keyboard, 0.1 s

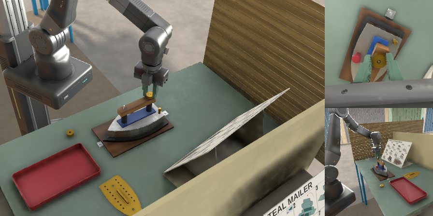R 19 890 981, 0 100 0, 91 0 -41, 26. Base. Camera 1036, 5 70 71, 100 -7 0

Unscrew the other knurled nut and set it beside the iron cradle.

> q12 x26
